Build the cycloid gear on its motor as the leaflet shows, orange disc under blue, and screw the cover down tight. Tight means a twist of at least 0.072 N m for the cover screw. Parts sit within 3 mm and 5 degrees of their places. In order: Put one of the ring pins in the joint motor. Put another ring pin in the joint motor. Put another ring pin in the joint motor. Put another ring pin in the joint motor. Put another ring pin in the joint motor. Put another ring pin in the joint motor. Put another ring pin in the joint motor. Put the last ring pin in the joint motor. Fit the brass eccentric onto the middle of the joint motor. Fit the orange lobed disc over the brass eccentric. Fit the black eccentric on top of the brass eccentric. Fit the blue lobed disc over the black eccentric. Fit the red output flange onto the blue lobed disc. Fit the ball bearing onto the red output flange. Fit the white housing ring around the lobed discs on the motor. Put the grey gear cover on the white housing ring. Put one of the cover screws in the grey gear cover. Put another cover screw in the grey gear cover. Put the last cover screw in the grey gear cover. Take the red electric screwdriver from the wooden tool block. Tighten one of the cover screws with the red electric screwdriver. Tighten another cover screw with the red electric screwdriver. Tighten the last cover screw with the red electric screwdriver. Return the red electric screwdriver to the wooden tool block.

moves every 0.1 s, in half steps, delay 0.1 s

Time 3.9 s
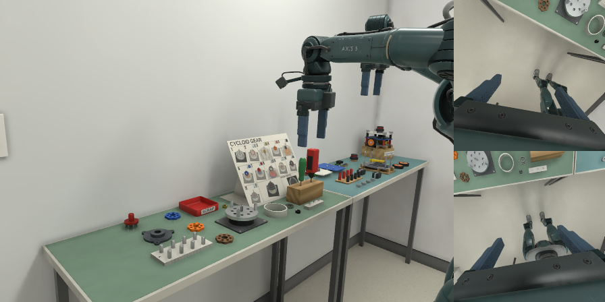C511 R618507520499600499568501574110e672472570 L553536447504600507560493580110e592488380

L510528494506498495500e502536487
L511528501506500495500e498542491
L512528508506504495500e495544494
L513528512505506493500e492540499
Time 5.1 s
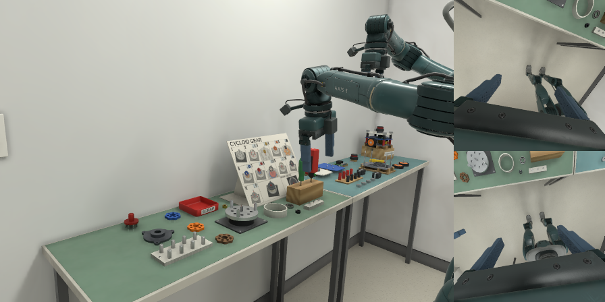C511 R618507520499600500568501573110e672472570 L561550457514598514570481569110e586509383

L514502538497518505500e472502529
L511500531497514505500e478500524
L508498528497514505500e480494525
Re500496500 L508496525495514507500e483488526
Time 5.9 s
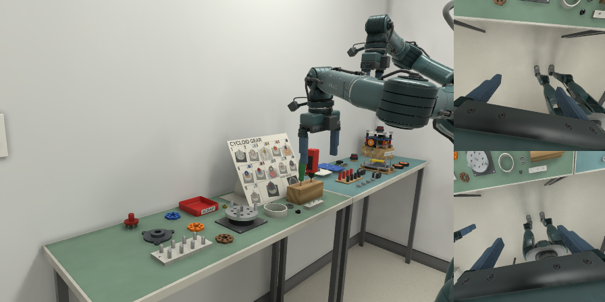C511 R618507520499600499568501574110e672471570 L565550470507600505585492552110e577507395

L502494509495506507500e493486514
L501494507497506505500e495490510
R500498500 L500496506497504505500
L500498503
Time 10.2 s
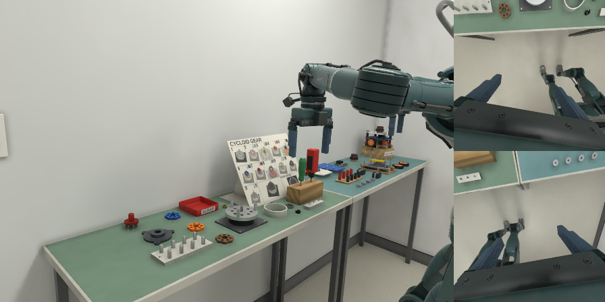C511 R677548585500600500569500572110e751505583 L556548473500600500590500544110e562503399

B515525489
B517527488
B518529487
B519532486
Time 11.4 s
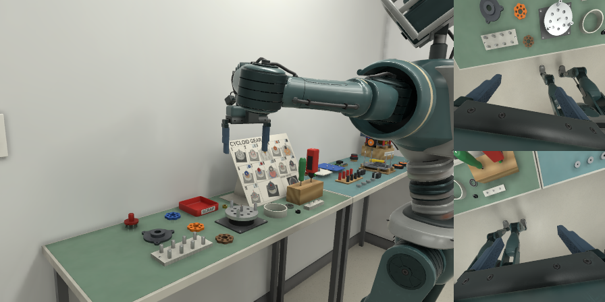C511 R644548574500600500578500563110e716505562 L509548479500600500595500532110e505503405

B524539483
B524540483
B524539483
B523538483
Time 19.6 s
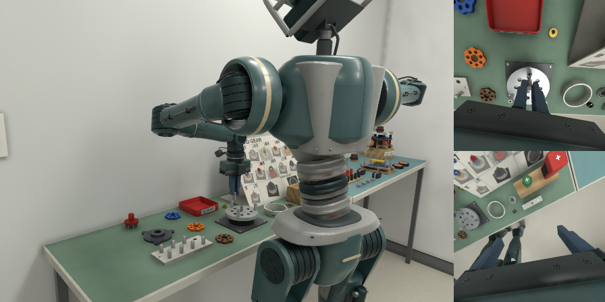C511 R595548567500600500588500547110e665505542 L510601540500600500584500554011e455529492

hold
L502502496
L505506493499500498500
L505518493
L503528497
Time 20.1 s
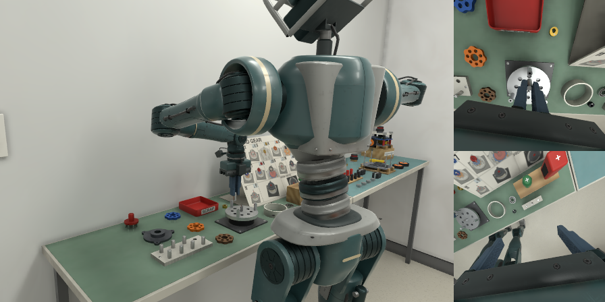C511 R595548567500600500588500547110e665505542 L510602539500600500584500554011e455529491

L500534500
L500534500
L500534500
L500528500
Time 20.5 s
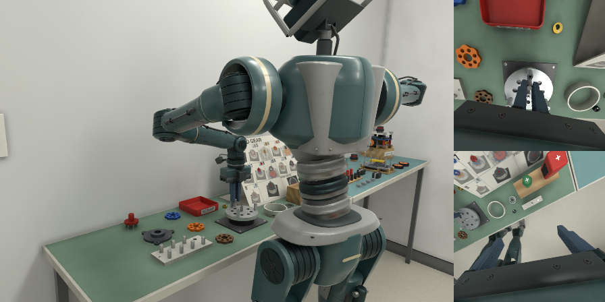C511 R595548567500600500588500547110e665505542 L511608539501600500584500555011e456533491

L500516497
hold
L502502499
hold
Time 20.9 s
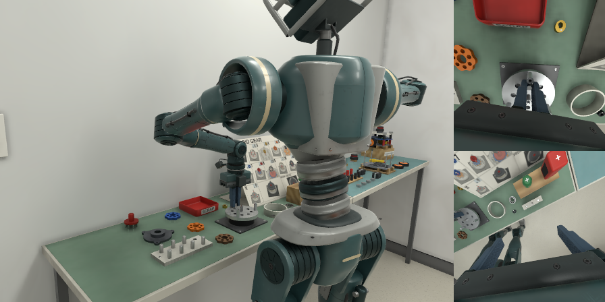C511 R595548567500600500588500547110e665505542 L511612539501600500584499555011e457535491

L500502500498500501514
L500502500498500501507
hold
L500500500
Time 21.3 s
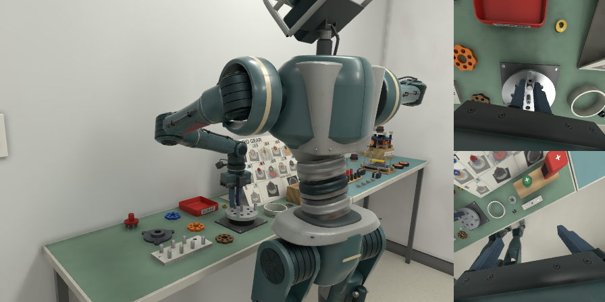C511 R595548567500600500588500547110e665505542 L511612539500600499584500555018e457535491

L500496500
L500476500502502499500
L497458497502504499500
L486460472500514500500e473472487
L472476443498524501503e456472467
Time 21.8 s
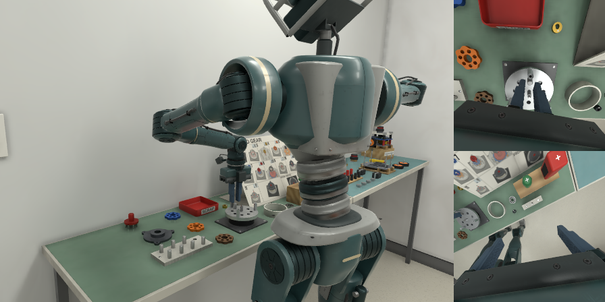C511 R595548567500600500588500547110e665505542 L510607538501600500585499552018e456533491

L459494419499530498500e444482445
L452508404499530498500e443490431
L450516400500530500500e446490425
L452518399500530500500
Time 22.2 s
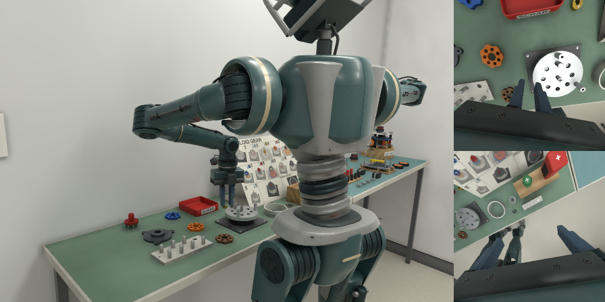C511 R595548567500600500588500547110e665505542 L501606520500600500595500533021e444529480

L450516400498530501500
L450516400498530501500
L450518400500532500500
L453520403500530500500
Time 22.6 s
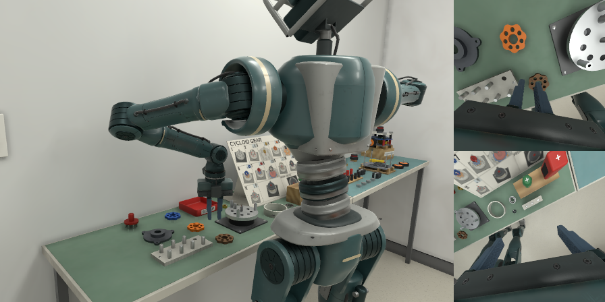C511 R595548567500600500588500547110e665505542 L489610496500600500600500507021e432526455

L465532429500526500500
L480544459497520500500
L490542482498512501500e502510499
L498530494
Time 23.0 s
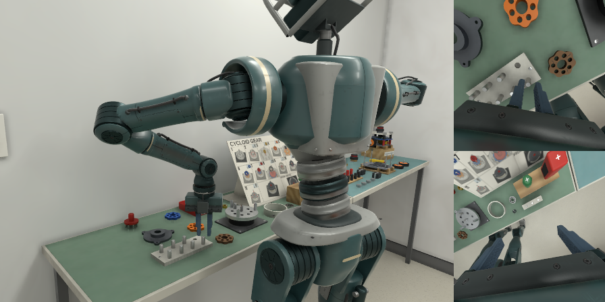C511 R595548567500600500588500547110e665505542 L484617485500600500600500492021e431526446

L499516498
hold
hold
L501500502500500500479
hold
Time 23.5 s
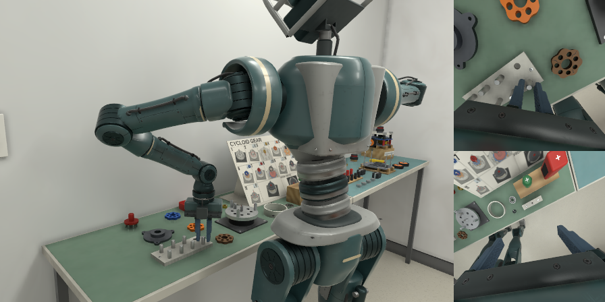C511 R595548567500600500588500547110e665505542 L483620485500600500600500491021e431527447

hold
hold
hold
hold
L500474503
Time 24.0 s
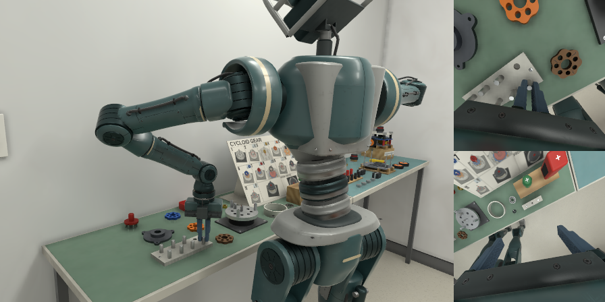C511 R595548567500600500588500547110e665505542 L484620485500600500600500491010e431527447

L505452512500502500500
L521454543500504500500
L537466574500506500500
L546472593500506500500e525498600
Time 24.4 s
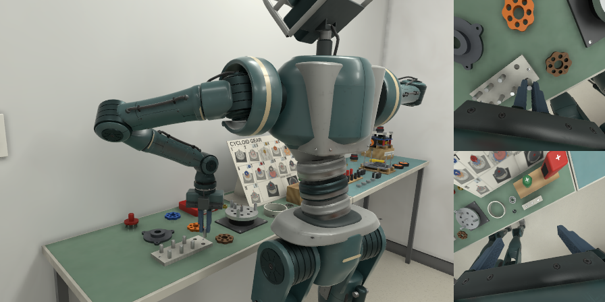C511 R595548567500600500588500547110e665505542 L485613489500600500599500490010e431525449

L550474597500506500500e532498602
L548476596500506500500e540500595
L550478597502506499500e543500587
L550476597502506499500e548496583
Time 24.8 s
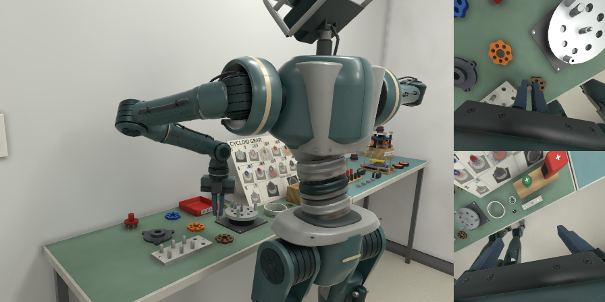C511 R595548567500600500588500547110e665505542 L496607509500600500599500485010e438525470

L547478594500506500500e551494577
L540492579501506502500
L531510563503506500500
L518524532
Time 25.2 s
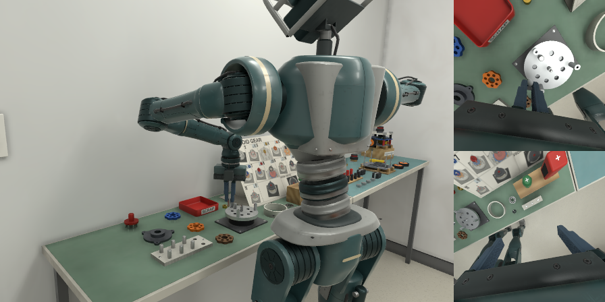C511 R595548567500600500588500547110e665505542 L506603529499600500598500481010e448524487

L505526509
L499518498
hold
hold
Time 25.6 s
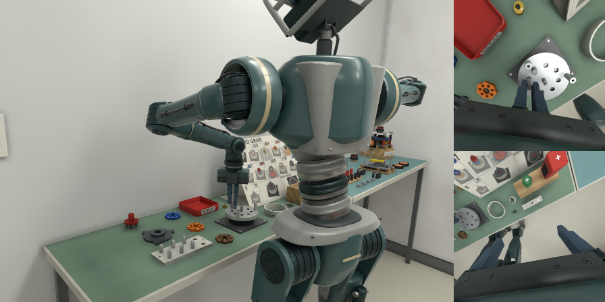C511 R595548567500600500588500547110e665505542 L508608533500600501598500479010e452528489

L500500500
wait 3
L498502501
L497504503497502500500
L498506501
L500508500
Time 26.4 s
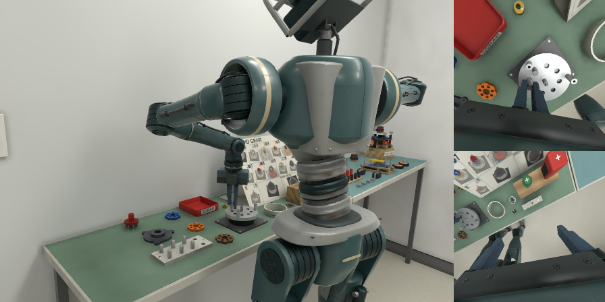C511 R595548567500600500588500547110e665505542 L508609533500600500598500479010e452528490

L500518500
L500524500
L498516501
L500506500
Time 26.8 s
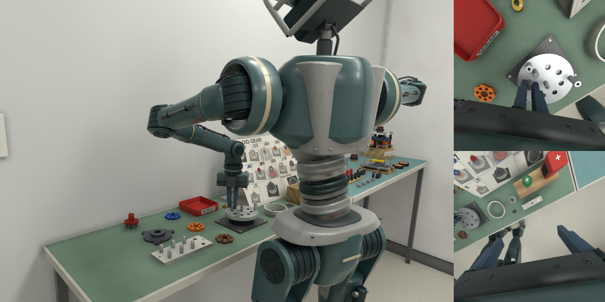C511 R595548567500600500588500547110e665505542 L508612533500600499598500478010e453530490

hold
hold
L500502500500500500514
L500502500500500500507
hold
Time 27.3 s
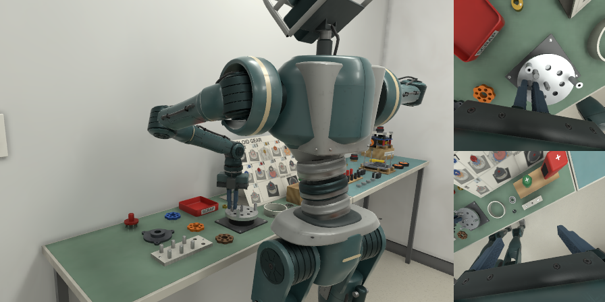C511 R595548567500600500588500547110e665505542 L508613533500600499598500478017e453530490

hold
L500490500
L500470500
L491458492
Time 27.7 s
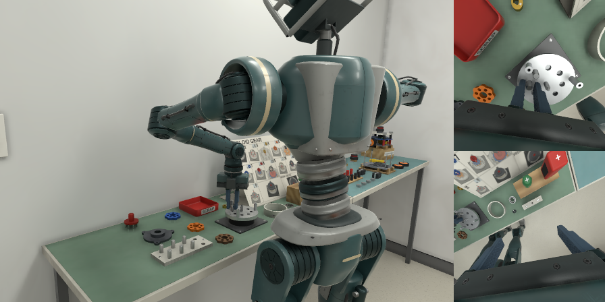C511 R595548567500600500588500547110e665505542 L508612533500600499598500478017e453530490

L479462476
L462478453500500500504e458476460
L447496435e449482441
L437510425e447490427
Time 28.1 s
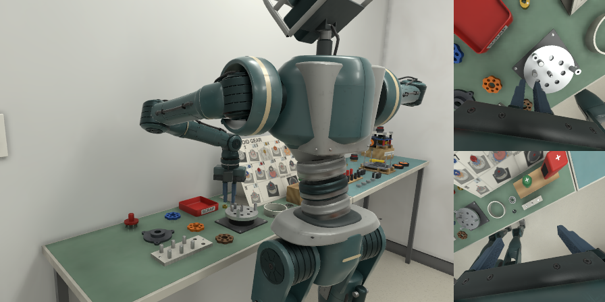C511 R595548567500600500588500547110e665505542 L502605526500600500598500478021e444524481

L436514420e449490420
L436516420
L438514422
L438514422
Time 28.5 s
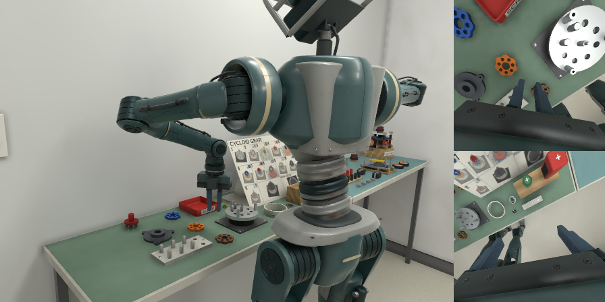C511 R595548567500600500588500547110e665505542 L490607511500600500598500478021e436523468

L436514423
L436516423
L437516425
L450526440
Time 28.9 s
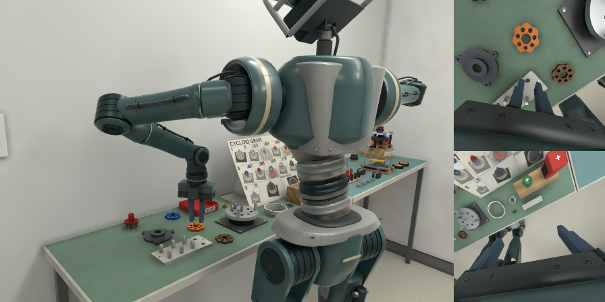C511 R595548567500600500588500547110e665505542 L474611493500600500598500478021e429520441

L471538464e499500472
L488542484
L496532495
L500520500
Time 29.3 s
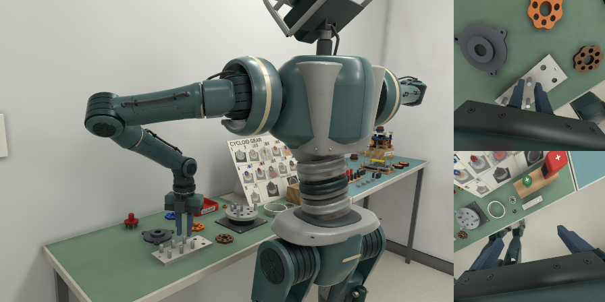C511 R595548567500600500588500547110e665505542 L468618486500600500598500478021e429521437

L500508500
hold
hold
L500500500500500500479
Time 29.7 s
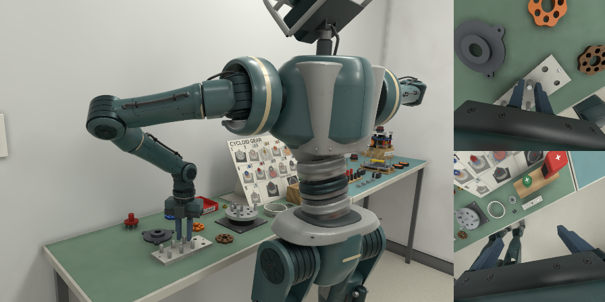C511 R595548567500600500588500547110e665505542 L468620486500600500598500478021e429522438

hold
hold
hold
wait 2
L501478502
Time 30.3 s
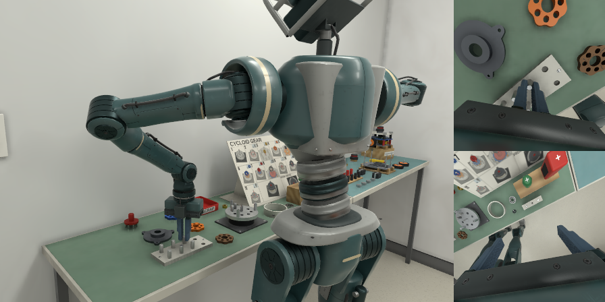C511 R595548567500600500588500547110e665505542 L468620486500600500598500478011e429522438

L505458506
L526456527
L550464552
L565474566e509508590
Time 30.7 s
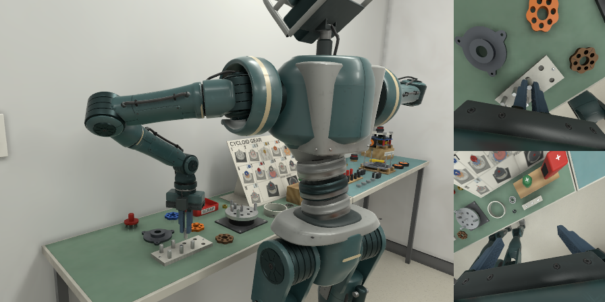C511 R595548567500600500588500547110e665505542 L472613489500600500598500478011e429521443

L570478569e517508599
L570480572e525510600
L573480572e531508597
L573480572502500499500
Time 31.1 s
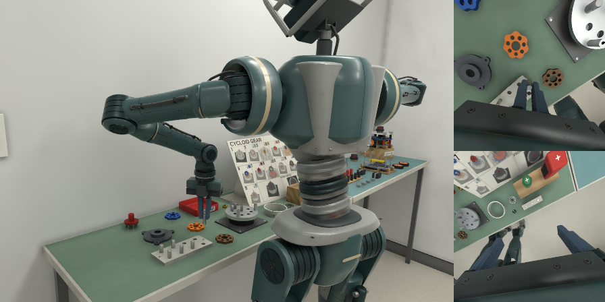C511 R595548567500600500588500547110e665505542 L487608504500600500598500478011e435523465

L570478572
L571480570
L569484567
L556500555
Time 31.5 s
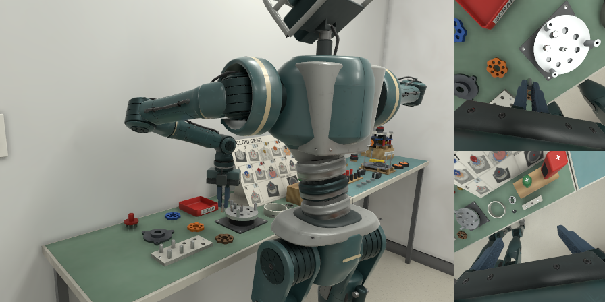C511 R595548567500600500588500547110e665505542 L501604518500600500598500478011e442524478

L538516538
L520526520e525514523
L505524506e511506509
L499516498e503506500
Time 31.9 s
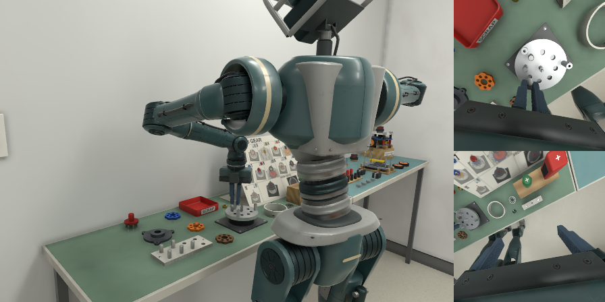C511 R595548567500600500588500547110e665505542 L510607527500600500598500478011e451527488

L499506498
L500500500
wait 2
L500502500
L500508500
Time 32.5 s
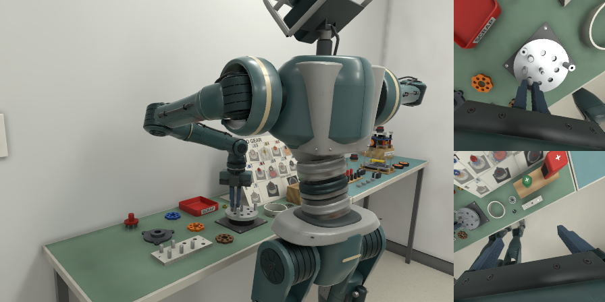C511 R595548567500600500588500547110e665505542 L510608527500600500598500478011e451528488

L500520500
L500526500
L500518500
hold
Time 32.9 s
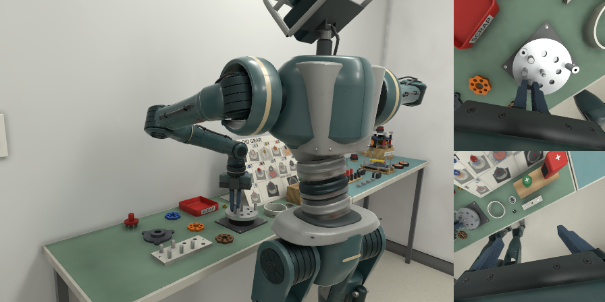C511 R595548567500600500588500547110e665505542 L510612527500600500598500478011e451530488

L500502500
hold
L500502500498500501514
L500502500498500501507
hold
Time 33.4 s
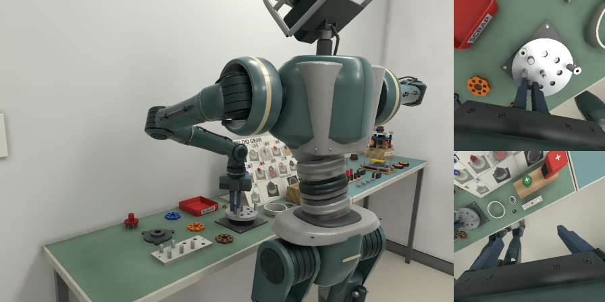C511 R595548567500600500588500547110e665505542 L510612527500600500598500478012e452530488

hold
L499496498
L500478500
L497458497
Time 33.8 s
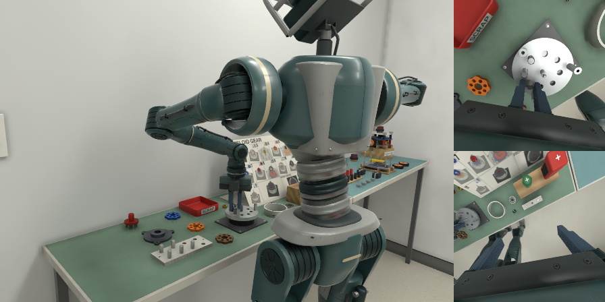C511 R595548567500600500588500547110e665505542 L510612526500600499598500478018e452530488

L482460476
L465474451500498500503
L450494427e449484438
L440508415e445488421
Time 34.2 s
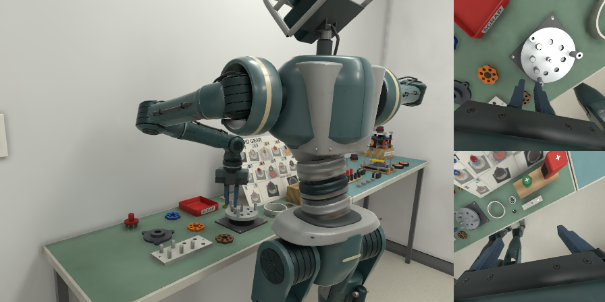C511 R595548567500600500588500547110e665505542 L505605519500600500598500479021e446526483

L437516409e446490410
L437518409499502498500e453490403
L437516409e461490396
L437516409500500500500e467486391
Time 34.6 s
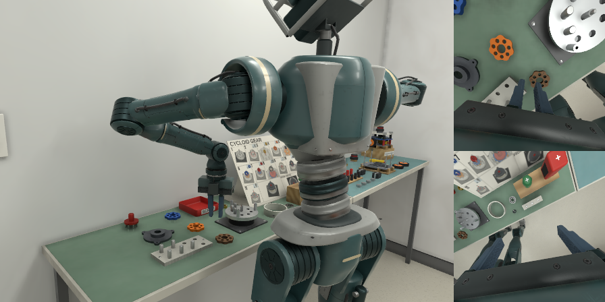C511 R595548567500600500588500547110e665505542 L491608500500600500598500478021e435524464

L437516409
L441518416
L457532434
L473544460
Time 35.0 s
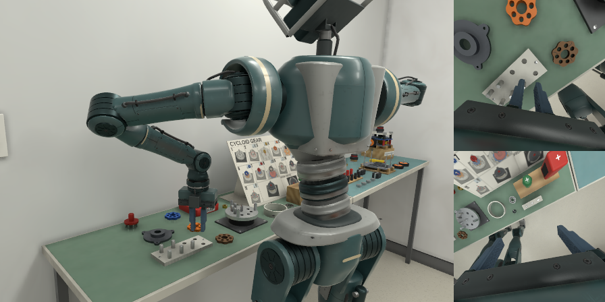C511 R595548567500600500588500547110e665505542 L478612482500600500598500479021e429521440

L487542482
L496530495
L500516500
hold
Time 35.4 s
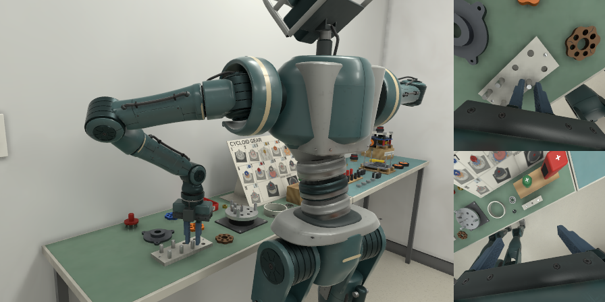C511 R595548567500600500588500547110e665505542 L476620478500600500598500479021e430523436

hold
L500500500500500500479
hold
hold
